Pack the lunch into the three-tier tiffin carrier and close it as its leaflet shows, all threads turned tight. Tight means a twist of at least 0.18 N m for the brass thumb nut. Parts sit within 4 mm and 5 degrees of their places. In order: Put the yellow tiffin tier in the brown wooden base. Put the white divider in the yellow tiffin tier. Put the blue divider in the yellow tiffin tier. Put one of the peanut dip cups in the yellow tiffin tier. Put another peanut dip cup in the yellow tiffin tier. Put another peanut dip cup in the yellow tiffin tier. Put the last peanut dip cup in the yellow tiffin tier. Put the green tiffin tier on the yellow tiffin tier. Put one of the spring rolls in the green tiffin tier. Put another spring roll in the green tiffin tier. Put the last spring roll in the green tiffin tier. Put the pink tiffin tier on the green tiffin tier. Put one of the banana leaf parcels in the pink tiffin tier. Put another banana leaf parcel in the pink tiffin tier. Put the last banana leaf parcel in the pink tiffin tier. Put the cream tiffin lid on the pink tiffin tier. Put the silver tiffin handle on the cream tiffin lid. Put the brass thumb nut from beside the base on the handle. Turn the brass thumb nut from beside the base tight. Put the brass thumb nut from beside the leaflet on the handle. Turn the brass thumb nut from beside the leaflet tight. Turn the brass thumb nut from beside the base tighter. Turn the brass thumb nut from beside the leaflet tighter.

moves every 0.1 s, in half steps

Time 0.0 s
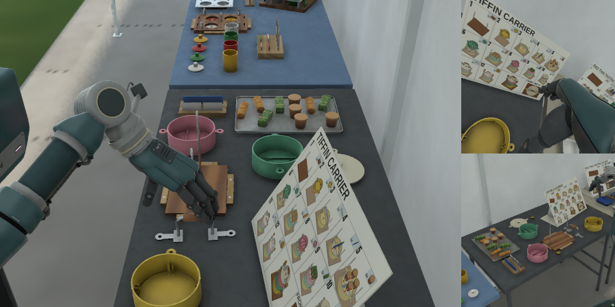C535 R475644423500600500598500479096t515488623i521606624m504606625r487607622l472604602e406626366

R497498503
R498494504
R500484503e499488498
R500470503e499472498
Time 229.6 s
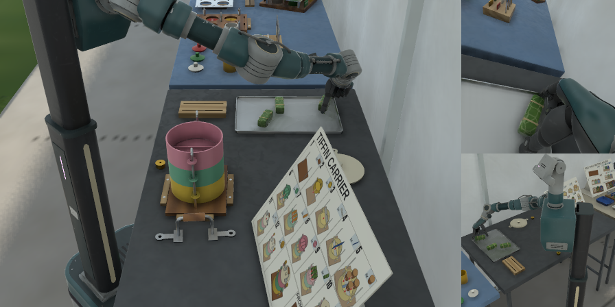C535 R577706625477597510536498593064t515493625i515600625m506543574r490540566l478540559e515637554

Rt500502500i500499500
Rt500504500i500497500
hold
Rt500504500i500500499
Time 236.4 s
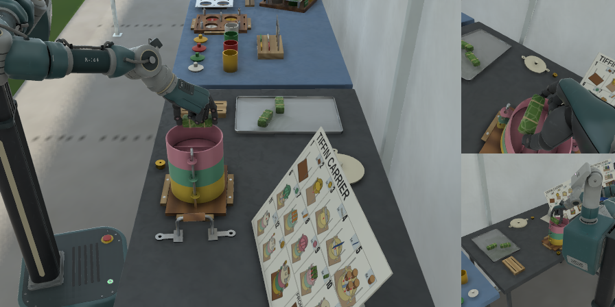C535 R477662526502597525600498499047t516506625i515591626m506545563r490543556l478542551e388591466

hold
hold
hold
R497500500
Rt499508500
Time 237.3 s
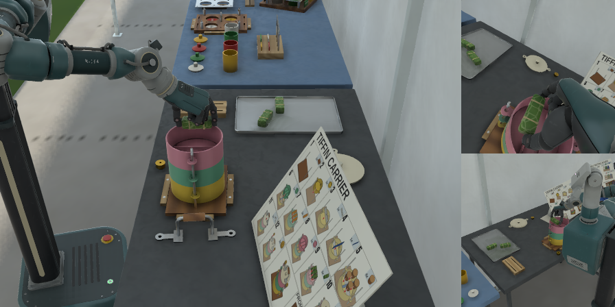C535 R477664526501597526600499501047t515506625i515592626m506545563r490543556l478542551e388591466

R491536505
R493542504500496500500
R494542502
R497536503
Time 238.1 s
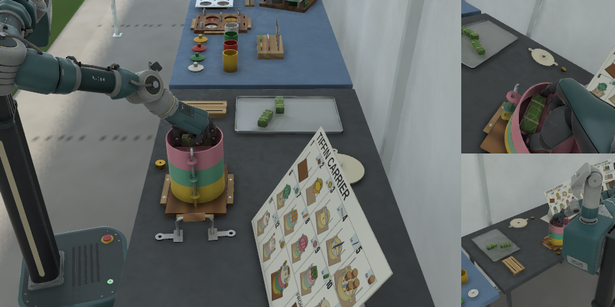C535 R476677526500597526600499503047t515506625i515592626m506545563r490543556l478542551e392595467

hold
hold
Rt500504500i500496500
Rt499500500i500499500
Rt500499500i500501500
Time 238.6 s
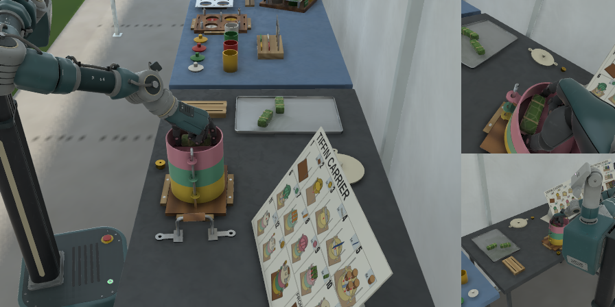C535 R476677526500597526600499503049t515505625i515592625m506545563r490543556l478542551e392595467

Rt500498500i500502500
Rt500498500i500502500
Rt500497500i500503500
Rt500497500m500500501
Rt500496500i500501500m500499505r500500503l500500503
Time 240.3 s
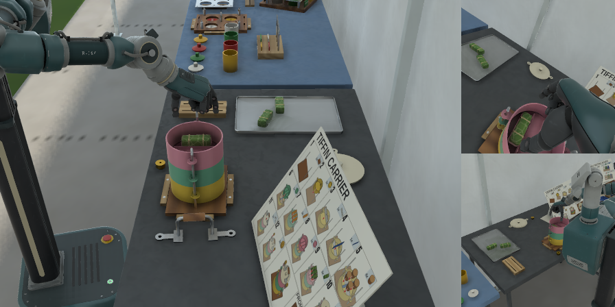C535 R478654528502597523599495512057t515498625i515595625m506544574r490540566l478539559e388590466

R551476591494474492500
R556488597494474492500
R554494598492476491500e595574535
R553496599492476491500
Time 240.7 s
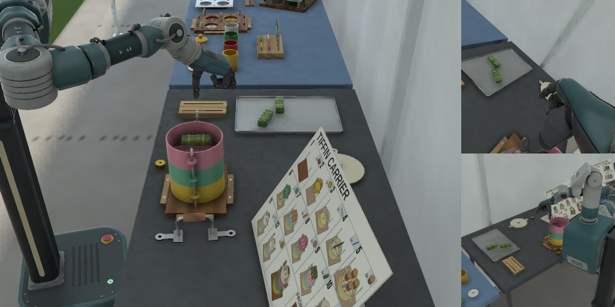C535 R490651547503598519594491532057t515498625i515595625m506544574r490540566l478539559e407606471

R552496598494476492500
R552500595492478494500
R553500597492478494500
R552500598492476494500
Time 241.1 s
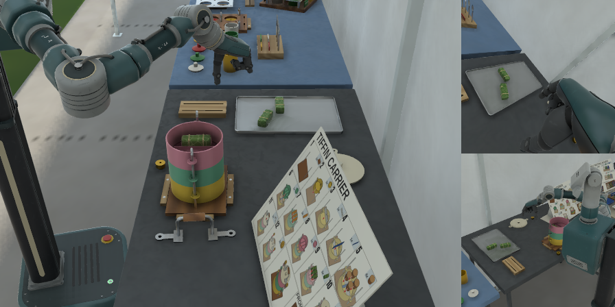C535 R502650568505599514587489548057t515498625i515595625m506544574r490540566l478539559e427618485

R550506596492474494500
R551514593491474492500
R548526590491472492500
R544542586489470493500
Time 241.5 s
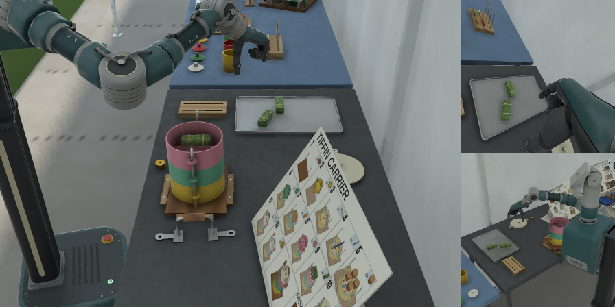C535 R514654587507599508575489565057t515498625i515595625m506544574r490540566l478539559e442624504

R539562574489468493500
R531578561489468493500
R520592546489470493500
R512602529490470495500e509528548
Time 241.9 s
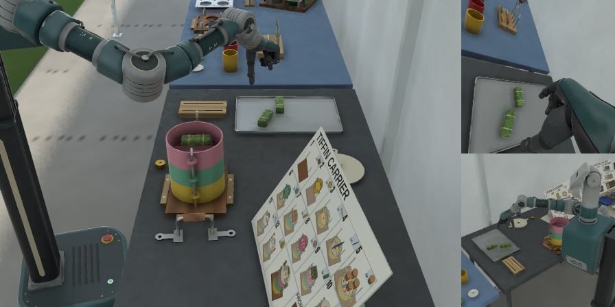C535 R521669601510599501557493582057t515498625i515595625m506544574r490540566l478539559e449629519

R506604516490474495500
R501600507492476496500
R495586504493480498500
R496560501494488500500
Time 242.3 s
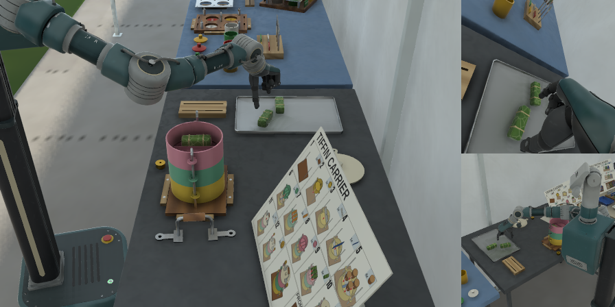C535 R523691603512599497542498591057t515498625i515595625m506544574r490540566l478539559e448636527

R496534501496494498500
hold
hold
hold
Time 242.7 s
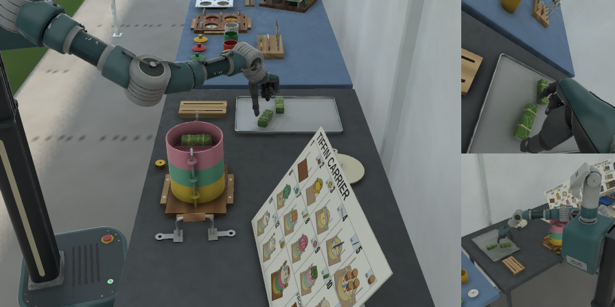C535 R523695603513599496539499592057t515498625i515595625m506544574r490540566l478539559e448637529

R497498500
hold
R497498500
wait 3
R500506500500498500500t501495500i500505500
R503514500
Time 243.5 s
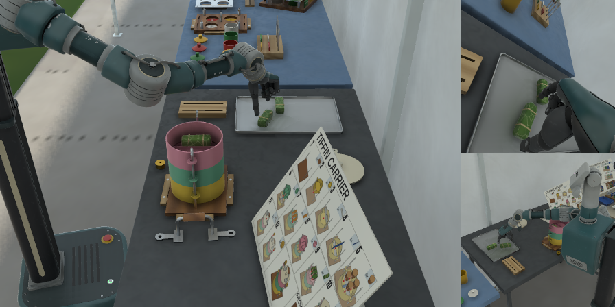C535 R523696603513599496539499592058t515497625i515597626m506544574r490540566l478539559e448637529

R503516500500500497500
R503516500500500497500
R500522500
R500528503502498499500
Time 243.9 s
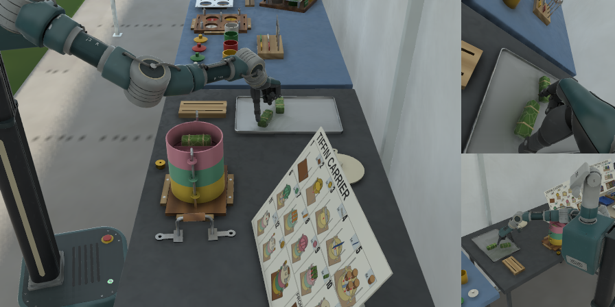C535 R524700603514599496539498592064t516493625i515600625m506544574r490540566l478539559e448639530

R498532501
R497528500
R496514501
R496504501
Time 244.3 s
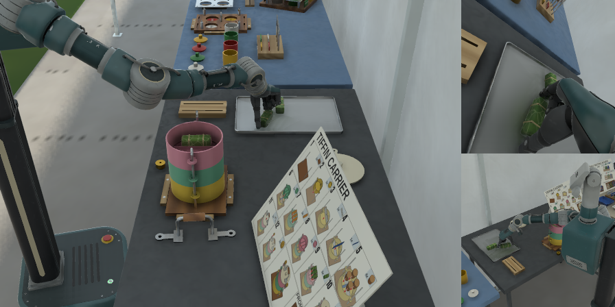C535 R525706602514599497538498592064t516493625i515600625m506544574r490540566l478539559e447642532

hold
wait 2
R497498503t500504500i500497500
hold
Ri500496500
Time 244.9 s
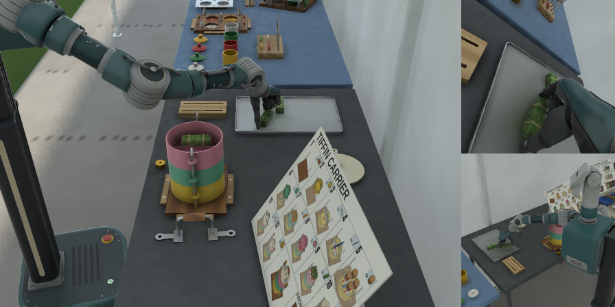C535 R524706603514599497538498592059t516496625i515597626m506544574r490540566l478539559e447642532

Rt499503500i500496500
Rt499504500i500496500
Ri500496500
Rt500503500i500497500
Rt500503500i500496500
Rt500503500i500496500
Rt500503500i500501500
Ri500498500
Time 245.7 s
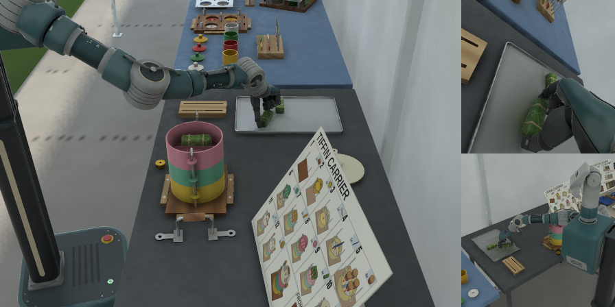C535 R525706603514599497538498592050t515502625i515590626m506544574r490540566l478539559e447642532

Rt500507500i500493500m500500497r500501498l501500498
Rt500507500i500490500r500500497
Rt500509500i500490500m500500497l501500497
Rt500510500i500490500m500500497r500500497
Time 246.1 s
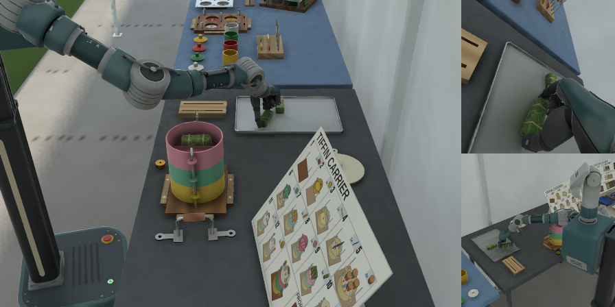C535 R524706603514599497538498592048t515503624i515589625m506544571r490540563l479539557e447642532

Rt501511500i501490500m500500497r500500497l501500498
R498490501m500500497l500500498
R498476501t500510500m500500497r500500497l500500498
R496464498
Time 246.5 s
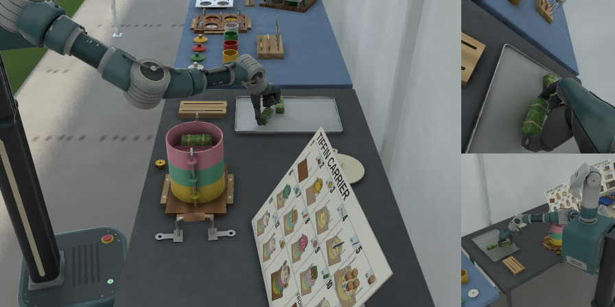C535 R525703603514599497538498592048t515504624i515589625m506544567r490540560l479539554e447641532

R492460496500502500500m500500497r500501497l500501498
R484454485500508500500e500478463
R470448468500516500500m500500497l500501498
R457442453500522500500m500501498r499501498
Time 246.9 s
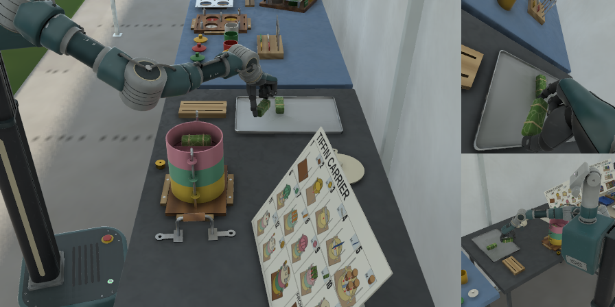C535 R520693597514599496545497589048t515504624i515589625m506544564r490541558l479540552e446637523

R446438443501524502500
R444432440501526502500m500501499l500501499
R443430439500528503500
R443430439500528503500r500502499
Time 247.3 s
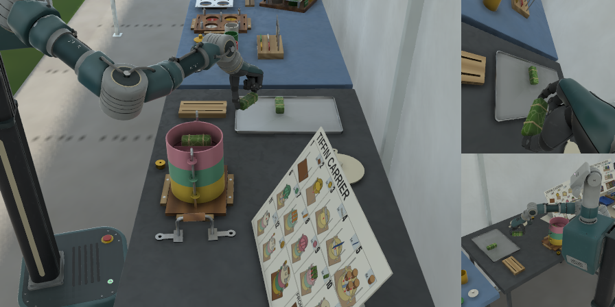C535 R508679584512599494562497579048t515503624i515589625m506545563r490542556l478541551e439631504

R444432437501528502500
R444432437501528502500
R443430439498528501500
R444432437498528501500
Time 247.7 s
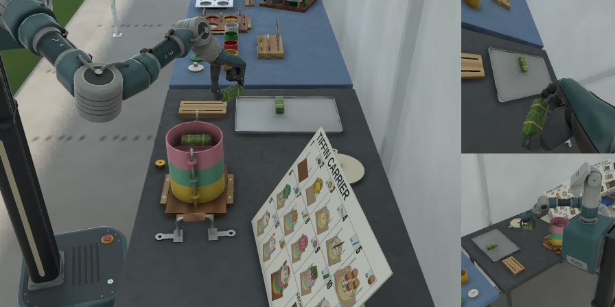C535 R496664570510599492577497564048t515503624i515589625m506545563r490543556l478542551e430624490

R446436433500530503500
R445442426500530503500
R448448421498532501500
R453462414498534501500
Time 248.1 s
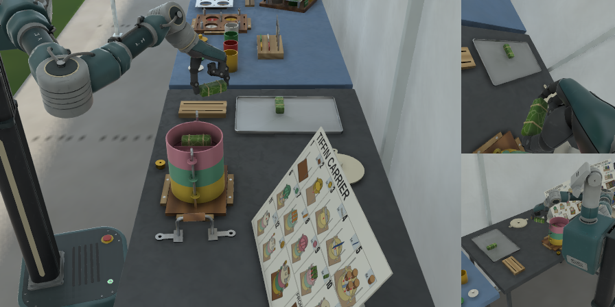C535 R484653553507599490589498545048t515503624i515589625m506545563r490543556l478542551e418614478

R459476412498534501500
R466488411497532500500
R472500414497530500500
R477512414497528500500
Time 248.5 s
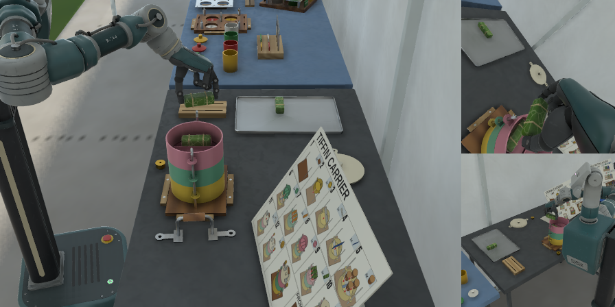C535 R478652534505599488597498523048t515503624i515589625m506545563r490543556l478542551e403602469

R484522416497528500500
R488530418496526501500
R494534421497524500500t502510500i500490500
R497534434497520500500
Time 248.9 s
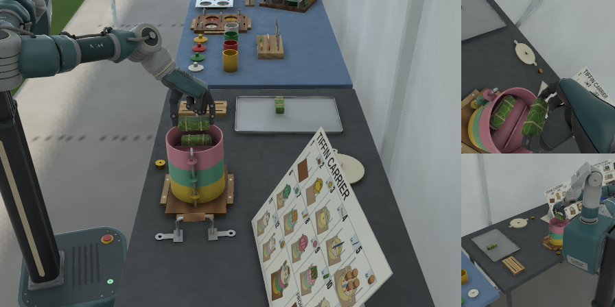C535 R476659516502599486600499504048t515503624i515589625m506545563r490543556l478542551e392594467

R497528453497516500500e485492497
R498516473e486498496
R498504488499504498500
Rt499510500
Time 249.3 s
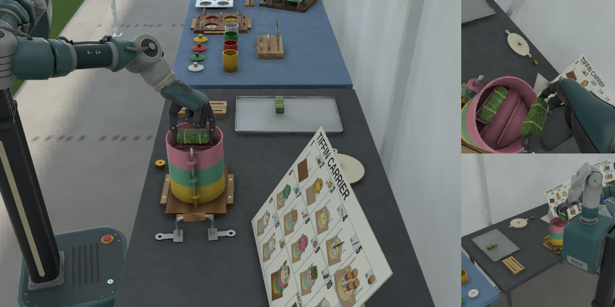C535 R476662511501599485600498498048t516503624i515589625m506545563r490543556l478542551e390593466

R497500505500500500500
hold
hold
R497498500
R497504500500498500500
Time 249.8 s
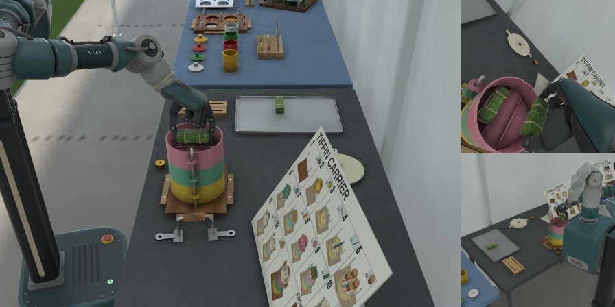C535 R476662511501599485600499498048t515503624i515589625m506545563r490543556l478542551e390593466

R498518501502496499500
R498532501503494500500
R498542501
R497544500500498500500
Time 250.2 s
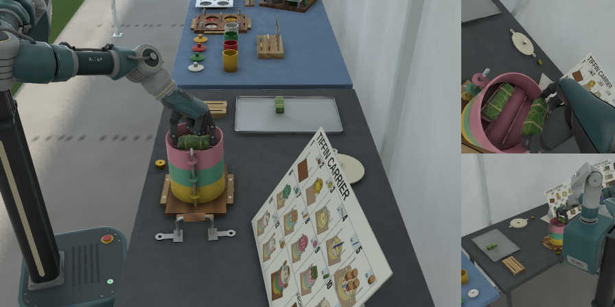C535 R476669511501599486600499501048t515503624i515589625m506545563r490543556l478542551e391594467

R496540501
R497532503
R497524503
R497514503
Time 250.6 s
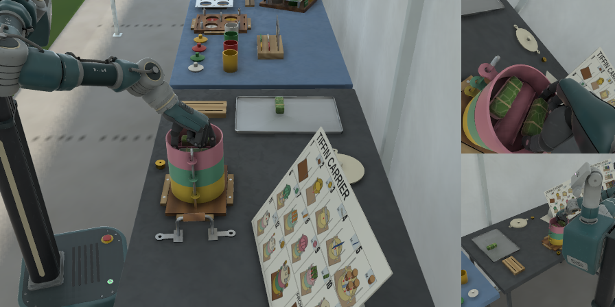C535 R476676511501599486600499502048t515503624i515589625m506545563r490543556l478542551e393596467

R497504503
R497500503
hold
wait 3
R500498503
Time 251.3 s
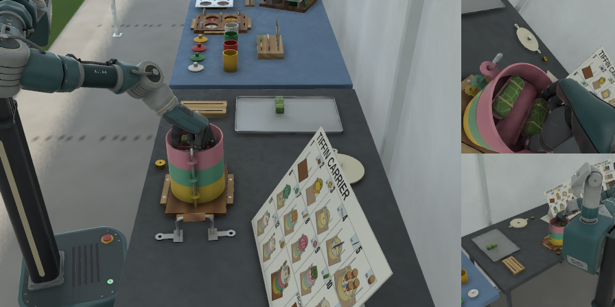C535 R476677511501599486600499502048t515503624i515589625m506545563r490543556l478542551e394596467

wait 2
R497498503
hold
Rt499508500i500493500
Rt500503500i500498500
Rt500499500i500501500
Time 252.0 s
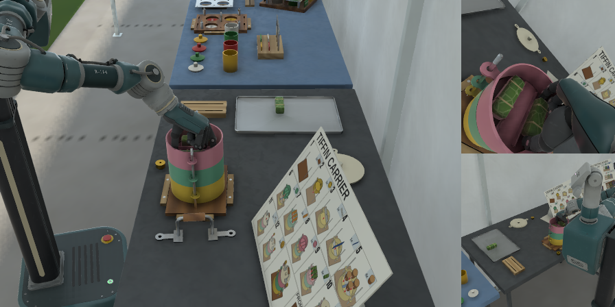C535 R476677511501599486600499502049t515503624i515590625m506545563r490543556l478542551e394596467

Ri500501500
Rt500498500i500501500
Rt500498500i500502500
Rt500494500i500506500m500500502r500499501l500499501
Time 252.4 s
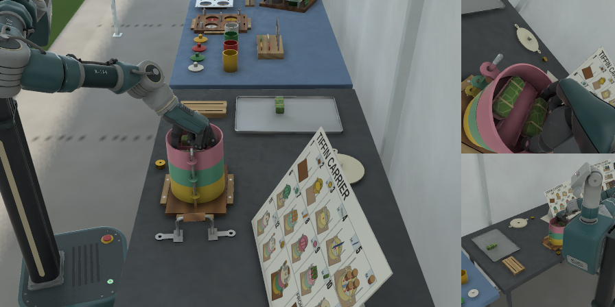C535 R476677511501599486600499502053t515501624i515592625m506545563r490543556l478542551e394596467

Rt500495500m500499505r500499502l500499504
Rt500498500i500503500m500498507r500498506l500499503
Rm500499508r500499504l501498506
R497498503r500497504l501500503
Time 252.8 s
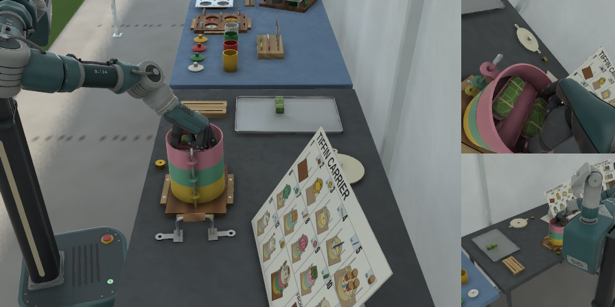C535 R476677511501599486600499502057t515497624i515596625m506543571r490541561l478539556e394596467

R498492507m500500504r500499505l500501503
R499484511m500500502l500500502
R499472511
R498462507
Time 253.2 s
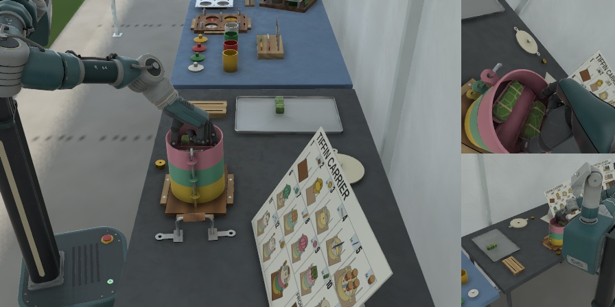C535 R477673513501599486600499502057t515498624i515596625m506543574r490540565l478539559e394596467

R497450503r500500501l501500501
R497444503501496502500l501500501
R502446509503488503500
R507454515504480507500
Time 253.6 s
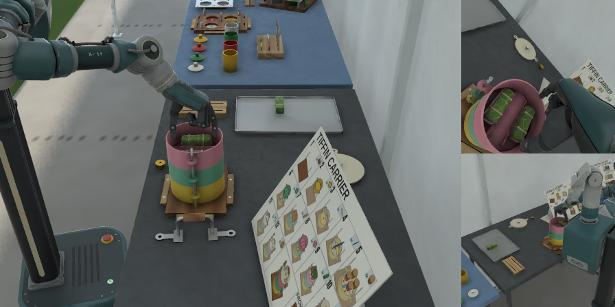C535 R477662514501599487600500508057t515498624i515596625m506543574r490540566l479539560e391593467

R516470528505472509500
R526484543506468508500
R533492551506466508500
R533496554508466509500
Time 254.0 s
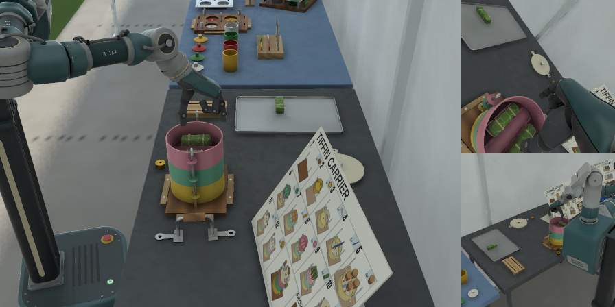C535 R483659523497600491595506531057t515498624i515596625m506543574r490540566l479539560e396597468

R531498555508466509500
R530498553506466508500
R530498551508468506500
R527500548508472506500
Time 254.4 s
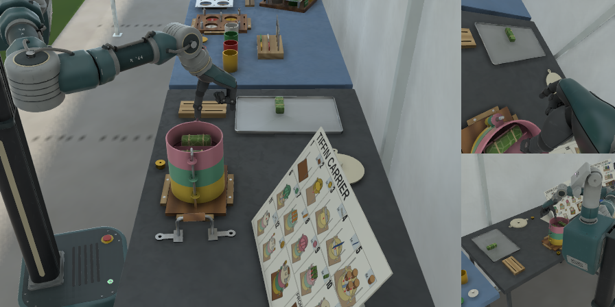C535 R490658534493600496584508554057t515498624i515596625m506543574r490540566l479539560e407607471

R520500536504478505500
R511498525503486503500
R503498513503494500500
R498498504502498499500
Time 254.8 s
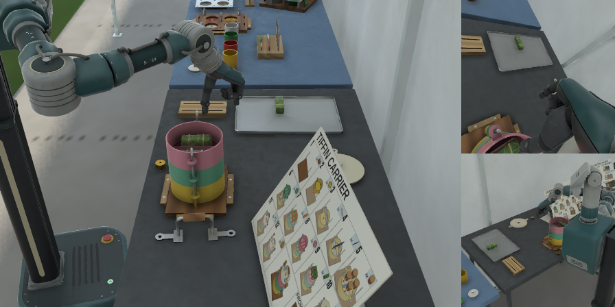C535 R493658538491600497579509561057t515498624i515596625m506543574r490540566l479539560e413611475

hold
hold
B501500501
B507501507
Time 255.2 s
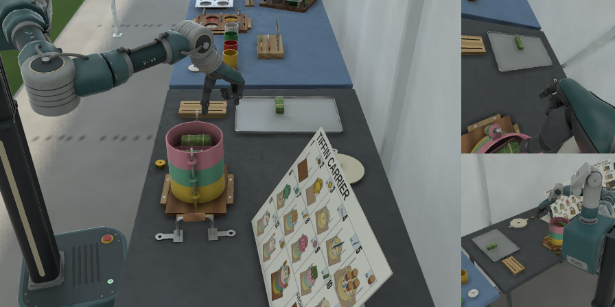C535 R493658538492600497578508562057t515498624i515596625m506543574r490540566l479539560e413611475

B517502518
R502500506 B529505530
B539507541
B545508547
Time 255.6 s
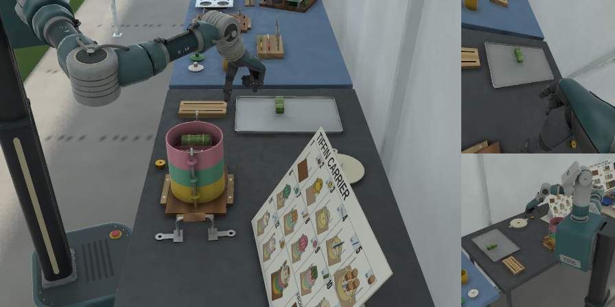C535 R509658558492600496572508569057t515498624i515596625m506543574r490540566l479539560e432611485

B547508550
B545508547
B539507542
B530505533
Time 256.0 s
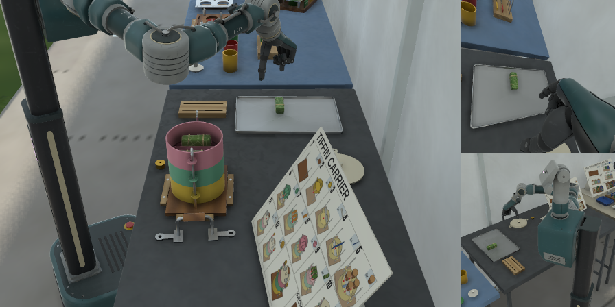C535 R529659588492600495562509578057t515498624i515596625m506543574r490540566l479539560e463611505

B519503521
B508501508
hold
hold
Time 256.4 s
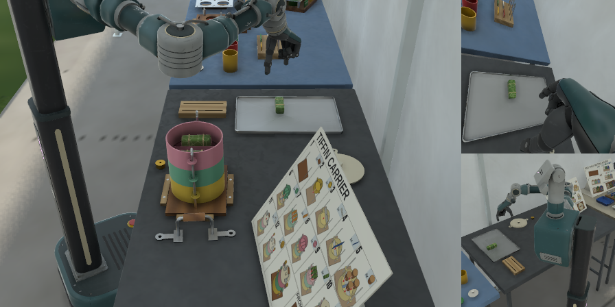C535 R531658593493600495560508579057t515498624i515596625m506543574r490540566l479539560e471610511

hold
hold
hold
hold
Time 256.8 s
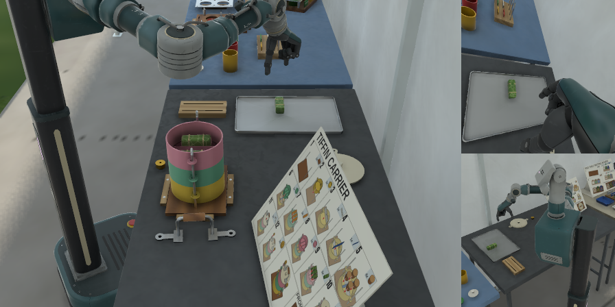C535 R532658594493600495560509579057t515498624i515596625m506543574r490540566l479539560e471611512

hold
hold
R499512511501494502500t500496500i500504500
R502526524503486503500
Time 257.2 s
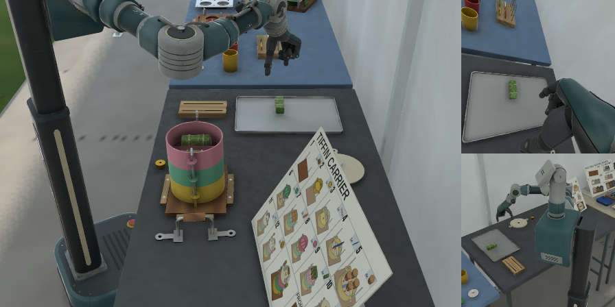C535 R532660595492600495558508581060t515496624i515598625m506543574r490540566l479539560e472611512

R505546537504478505500
R507560549505470506500
R508570556509466508500
R508572559509464508500
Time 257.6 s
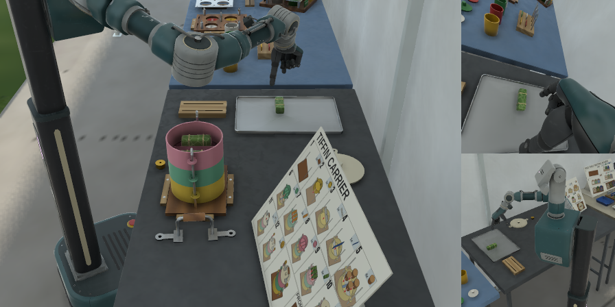C535 R534673606488599498538506592063t515494624i515600625m506543574r490540566l479539560e478620521

R508572559508464506500
R508572559510464505500
R508568556511466507500
R507562552510470505500
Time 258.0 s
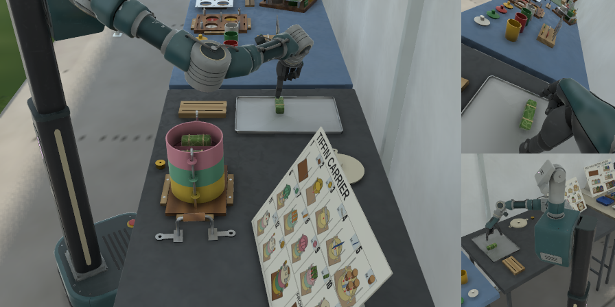C535 R537689618483598501513501599063t515494624i515600625m506543574r490540566l479539560e484632537

R505546540507476502500
R501530526504484502500
R498512513503492500500
hold
